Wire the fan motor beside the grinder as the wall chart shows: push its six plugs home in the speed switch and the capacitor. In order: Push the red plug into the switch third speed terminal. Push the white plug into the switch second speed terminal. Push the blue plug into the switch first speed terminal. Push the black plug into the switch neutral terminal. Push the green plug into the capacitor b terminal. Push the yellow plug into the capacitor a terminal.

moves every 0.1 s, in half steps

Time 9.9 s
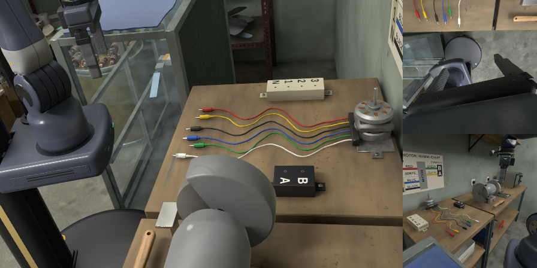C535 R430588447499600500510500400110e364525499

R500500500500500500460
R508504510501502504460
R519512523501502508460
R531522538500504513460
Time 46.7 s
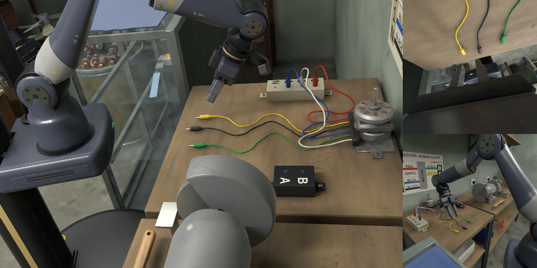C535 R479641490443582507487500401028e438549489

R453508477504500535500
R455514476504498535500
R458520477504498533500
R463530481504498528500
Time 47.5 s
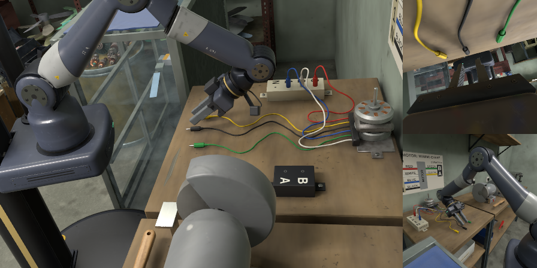C535 R467651484421560510488500401028e449561484

hold
R498500501
hold
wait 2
R498510501
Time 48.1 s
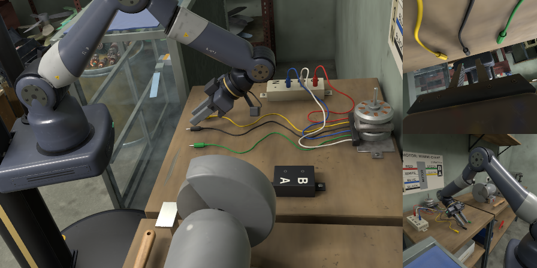C535 R467652484421560510488500401028e449561484

R498522501
R498526501
R499524498
R499518498
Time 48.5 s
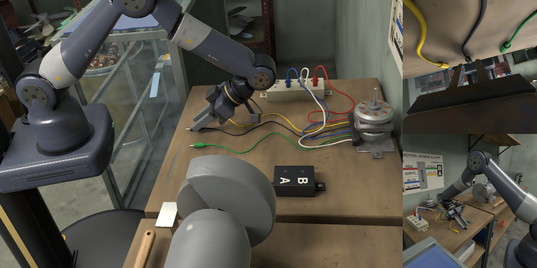C535 R467657484421560510488500401028e451564484

R498514501
R498508501
R497504499
R499502498
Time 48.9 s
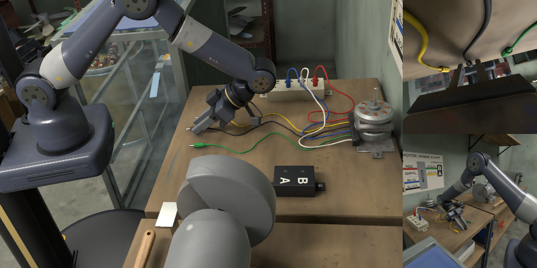C535 R467659484421560510488500401028e452565484

hold
hold
R498500501500500500472
hold
hold
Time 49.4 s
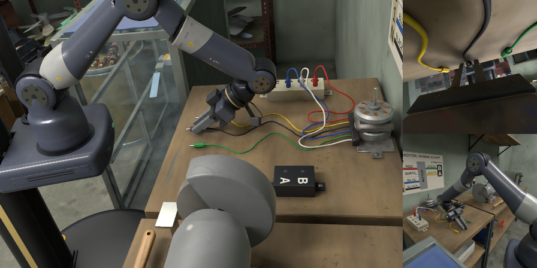C535 R467659484421560510488500401021e452566484

hold
hold
hold
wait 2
R503478501499500496500
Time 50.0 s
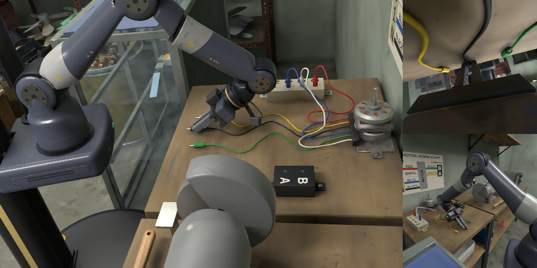C535 R467659484421560510488500401011e452565484

R505456502498500490500
R510442505498500477500
R516438509497500469500
R526440512496502465500
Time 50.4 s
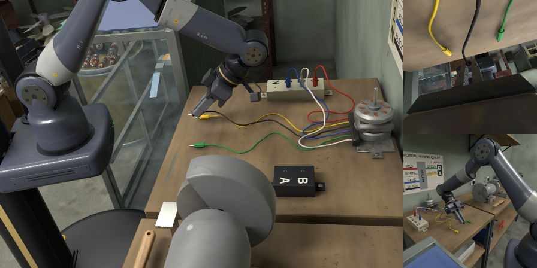C535 R470648485431571508488500401011e443554486

R533446515493502464500
R539456518493502464500
R542466521496500465500
R547474523497500463500
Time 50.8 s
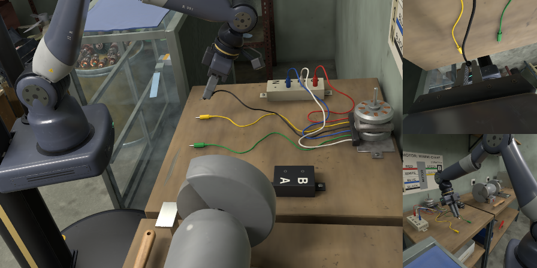C535 R478638489452588505487499401011e433544489

R548480525495502463500
R547486523495502463500
R547492523495500463500
R547494523495500463500
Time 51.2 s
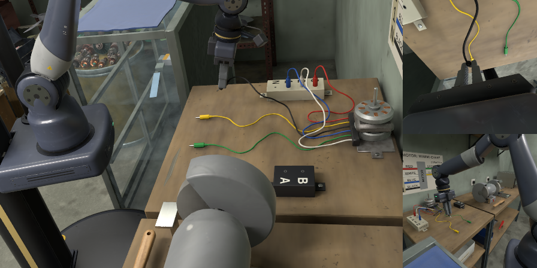C535 R489636494478598502486499401011e427539492

R547492523495502463500
R548492525495502463500
R547494523495502463500
R547494523495500463500
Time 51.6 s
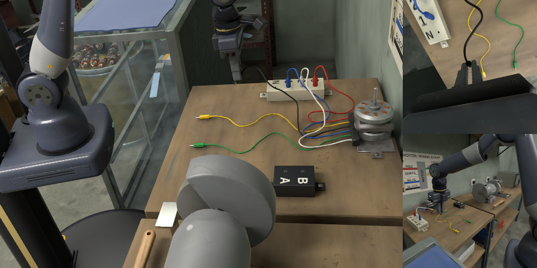C535 R501634500508600497484498401011e422536495

R545494524495500463500
R543496525495502463500
R545494524495502463500
R547496523495500463500
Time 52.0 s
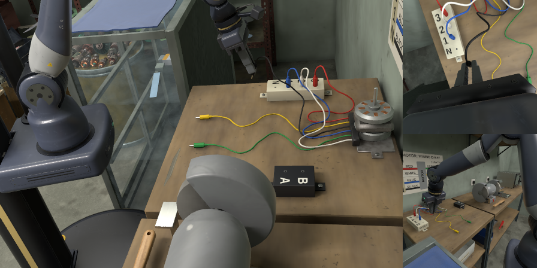C535 R510634505531595493483499401011e419535498

R545500524495500463500
R544508522495502463500
R540518522496502465500
R535532519497500475500
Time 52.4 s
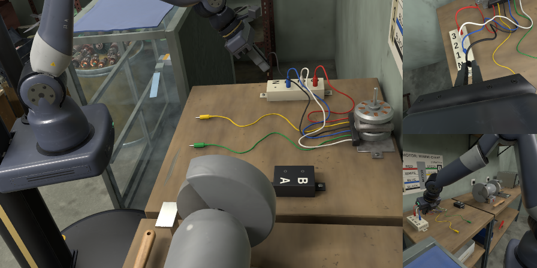C535 R521637511557581489482500402011e421537501

R526540514
R517536505500500496500
R506526500
R499514498
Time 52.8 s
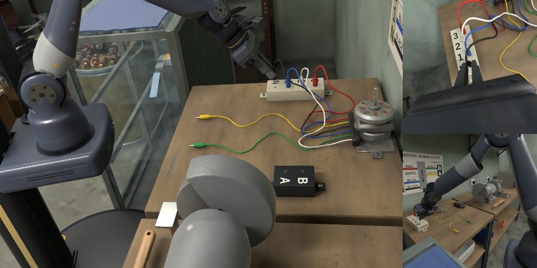C535 R524644512560579489482500402011e427541503

hold
R497502499
hold
hold
R499498498
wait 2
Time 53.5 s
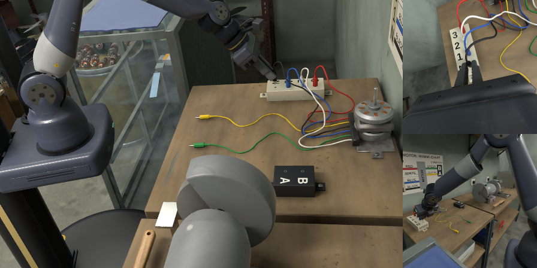C535 R524645512560579489482500402011e428541504

hold
R499502498
R499508498
R499510498
R499508498
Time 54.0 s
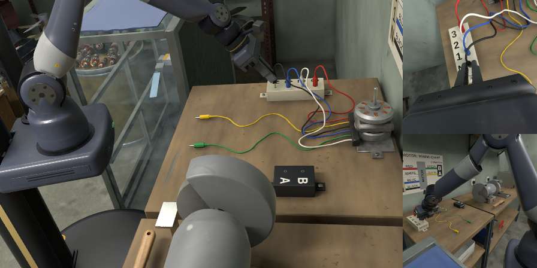C535 R525646512560579489482500402011e429542504

R499508498
R497510499
R497510499
R497514499
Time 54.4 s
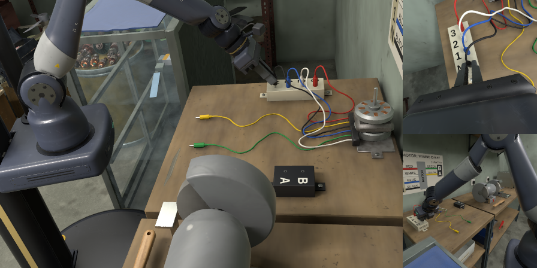C535 R525648512560579489482500402011e430543504

R497516499
R497516499
R497518499500500504500
R497520499
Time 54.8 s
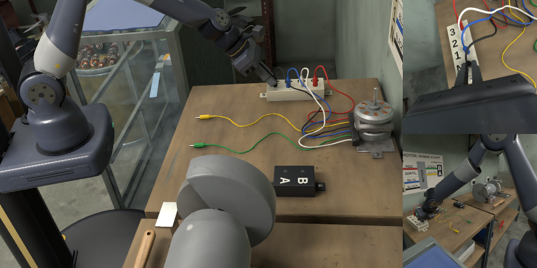C535 R525649512560579489482500402011e431543504

R497524499
R497522499501500504500
hold
hold
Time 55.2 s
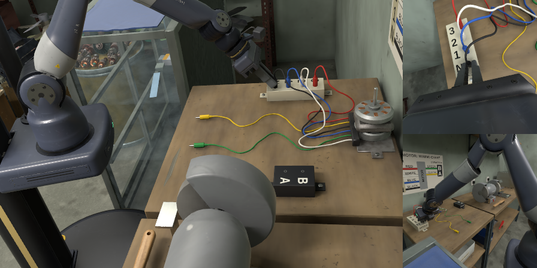C535 R525650512560579489482500402011e431544504

R497508499501500502500
R497496499500500500500
R499494498
hold
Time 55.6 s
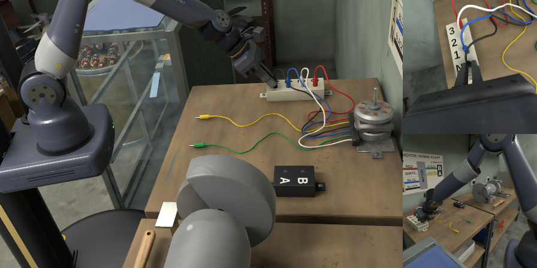C535 R525650512560579489482500402011e431544504

hold
R497494499500500500517
hold
hold
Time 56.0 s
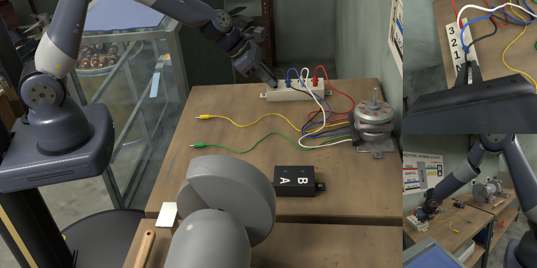C535 R525650512559580489482500402011e431544504

R497494499499500498500
hold
hold
hold
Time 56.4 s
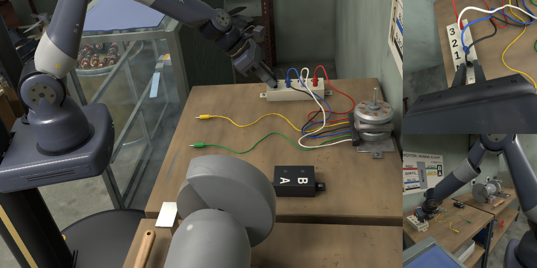C535 R525649512560579489482500402025e431543504

hold
R495498498
R482482498
R470464498501500502500
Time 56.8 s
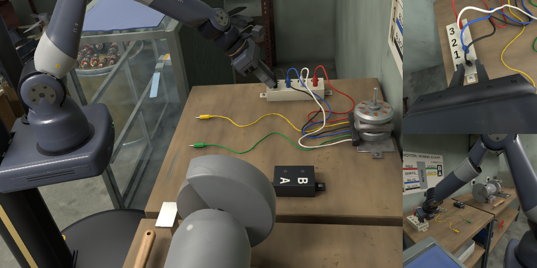C535 R523648512560579489482500402028e429542504

R459460494502500512500
R455466487503500526500
R453472477504498533500
R453480470504498535500
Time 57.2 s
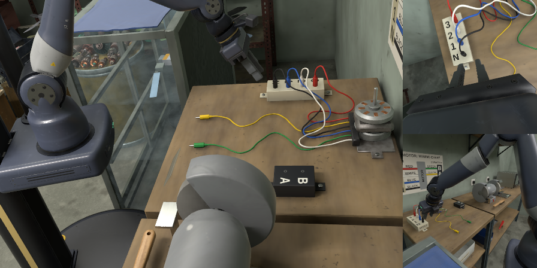C535 R514641509547588491483499402028e421536501

R455488465505498537500
R458496462505498537500
R460500459504498535500
R460504459504500535500
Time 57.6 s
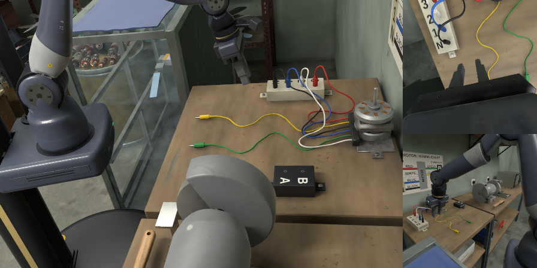C535 R504639501522597495485498401028e421536496

R461504459504500535500
R461502457504498535500
R459502458504498535500
R459502458505500537500
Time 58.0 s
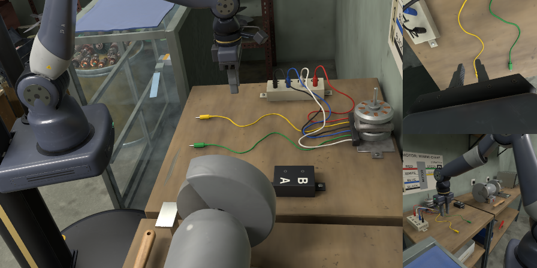C535 R497640494500600498486498401028e425538492

R461502459505500537500
R461500459504498535500
R461502459504498535500
R461502459504498535500
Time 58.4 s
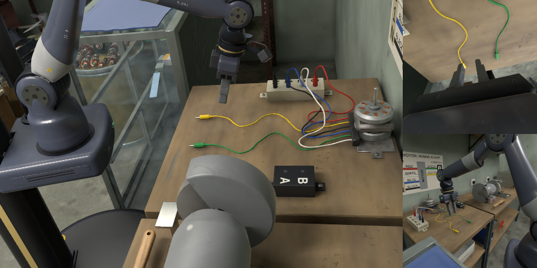C535 R487640484470595503487499401028e431543487

R461502459504498535500
R459502458504498535500
R460506459504500535500
R462508461504500535500
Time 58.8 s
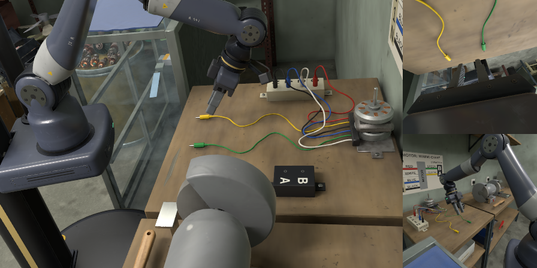C535 R479641475446584506488499401028e438549482

R464512460504498535500
R464516460504498533500
R469526467504498528500
R475534473502498523500
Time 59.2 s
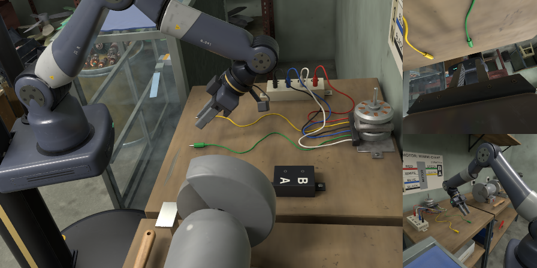C535 R472645467428568508489500401028e445557477

R484534485
R491526493
R497516499500500500500
hold
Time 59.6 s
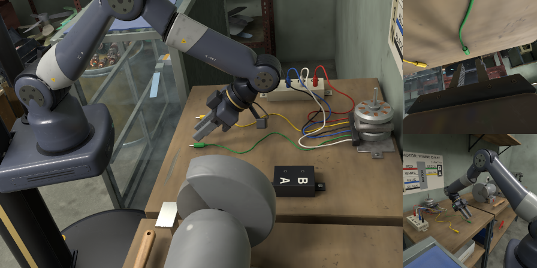C535 R470651465424564508490500401028e448562475

R498502501
hold
hold
hold
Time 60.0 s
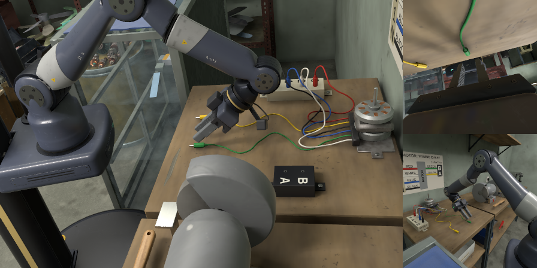C535 R470651465424564508490500401028e448562475

R497510499
R497522499
R498526501
R498524501
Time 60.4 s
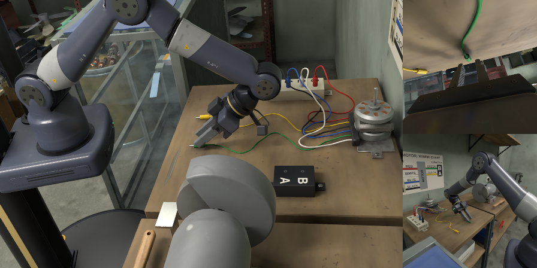C535 R469655465424564508490500401028e450564475

R498520501
R498516501
R498510501
hold
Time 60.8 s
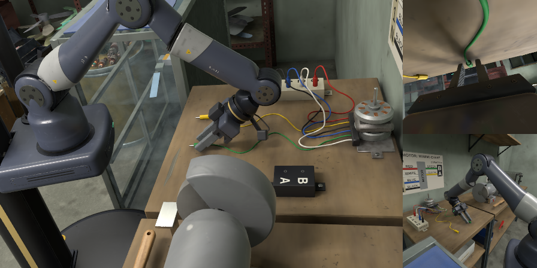C535 R469659465424564508490500401028e451566474

R497500499
R497500499500500500472
hold
hold
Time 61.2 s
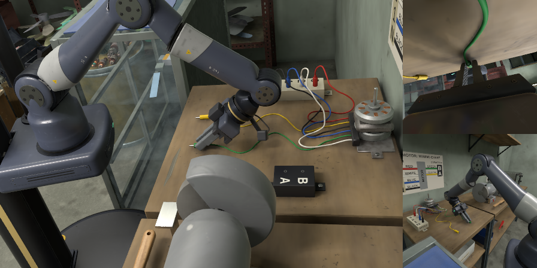C535 R469659465424564508490500401012e451566474

hold
hold
hold
R502478499500500496500
R507454495498500490500
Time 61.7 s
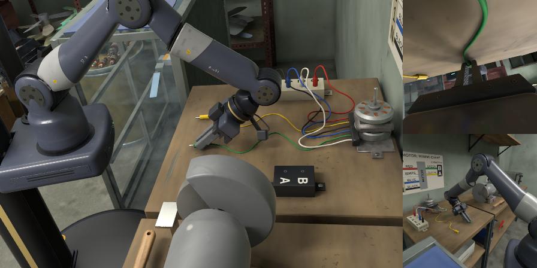C535 R470658465424565508490500401011e450565474

R511438490497500480500
R516434486495502470500
R527438480495502463500
R533446473495502463500
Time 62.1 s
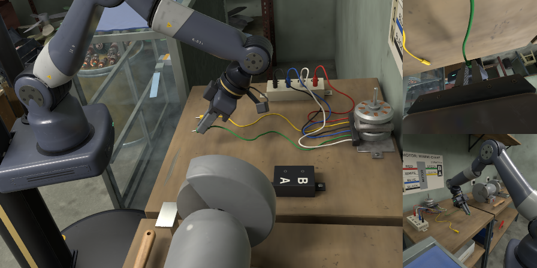C535 R474644462440580506489499401011e440552475

R540456468496502465500
R545464466495500463500
R547478466495500463500
R548486463495502463500
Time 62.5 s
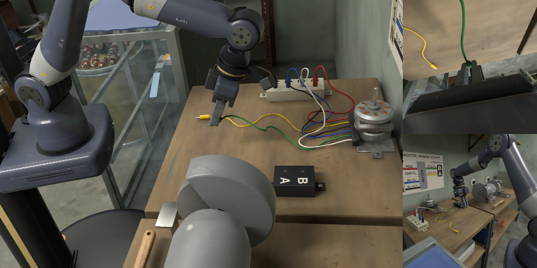C535 R483637454463593503488499401011e432545474

R548490463495502463500
R548490461495502463500
R548492463495500463500
R548492463494500462500
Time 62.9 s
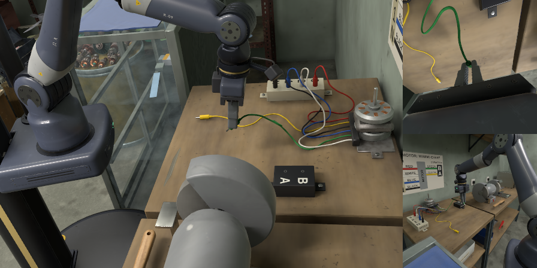C535 R494635446489599500486499401011e428542472

R546494464494502462500
R546494462495502463500
R546494462495502463500
R546494464495502463500
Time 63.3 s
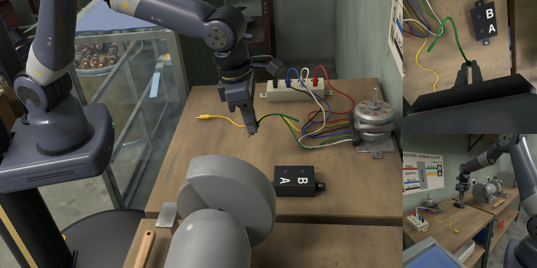C535 R504634439514599497485499401011e424540470

R546494464495502463500
R544496464495500463500
R544498463494500462500
R544500464494502462500
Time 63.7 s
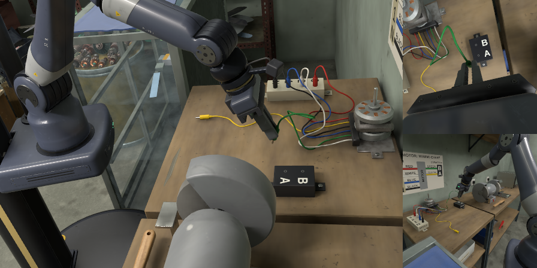C535 R514634430540591493484499401011e423540467

R544506464495502463500
R543514467496502465500
R536528472496502478500
R530540476
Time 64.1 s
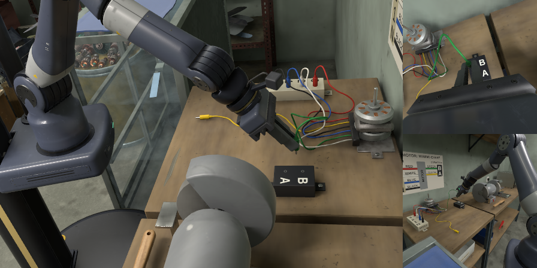C535 R525637422562577489482500402011e426544463

R519536489
R506526498
R500512500499500498500
R498506501
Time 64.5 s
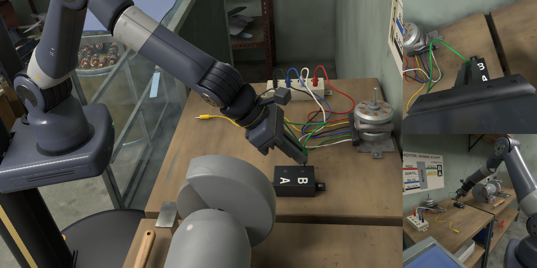C535 R527643420563577488482500402011e430548461

hold
hold
hold
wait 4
R498500501
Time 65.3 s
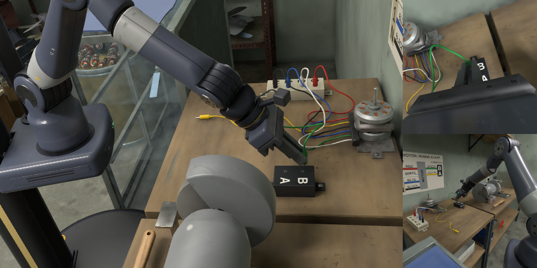C535 R527644420563576488482500402011e430548461

R497502503502500499500
R494504507
R494506507501500497500
R496506506
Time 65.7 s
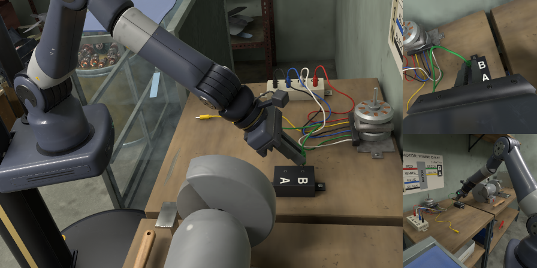C535 R527644421564576489482501402011e430548461

R497508503
R498508501
R500510500
R500508500
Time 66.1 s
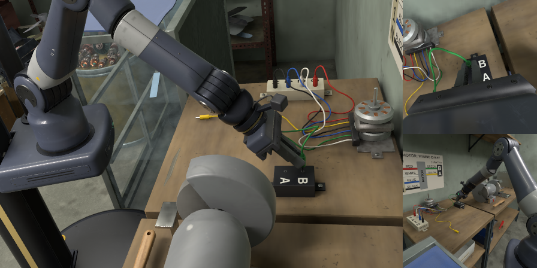C535 R526647422564576489482501402011e431549460

R498508501
R498508501
R498512501
R498512501
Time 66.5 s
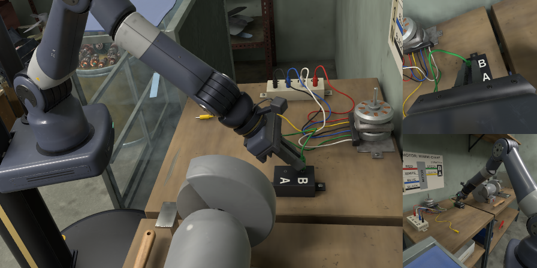C535 R526648422565575489482501402011e432550460

R498516501501500502500
R498514501
R498518501501500504500
R498520501
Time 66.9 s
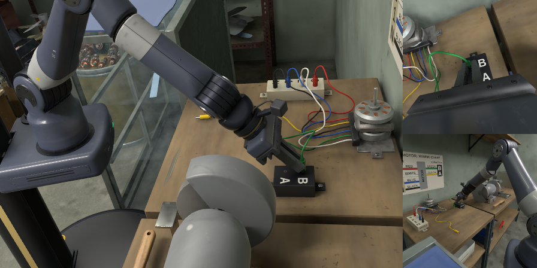C535 R526649422565576489482501402011e432550460

R498524501
R498526501500500504500
R498522501
hold
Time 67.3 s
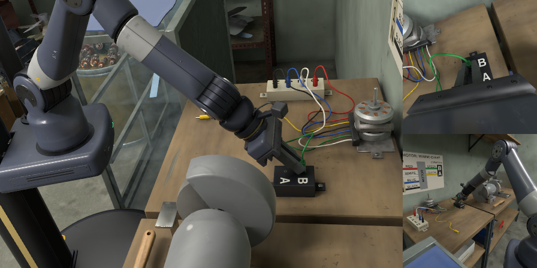C535 R526651422564576489482500402011e433551459

R498522501502500506500
hold
hold
R498510501501500502500
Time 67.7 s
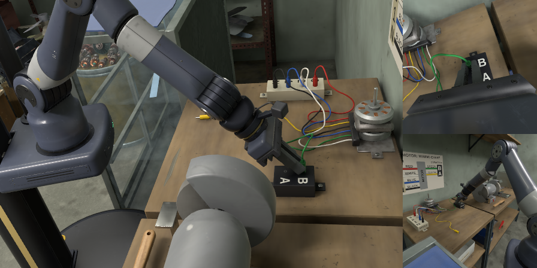C535 R526651422564576489482500402011e433551459

R498498501
R498496501501500502500
hold
hold
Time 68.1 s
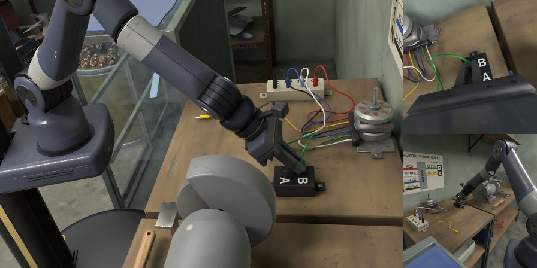C535 R526651422564576489482501402011e433551460

R498496501499498498517
hold
R498496501500500500500
hold
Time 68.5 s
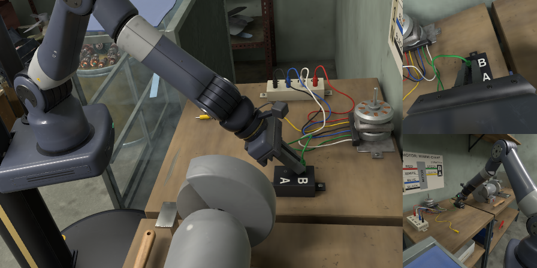C535 R526651422564576489483500401011e433551459

hold
hold
hold
hold
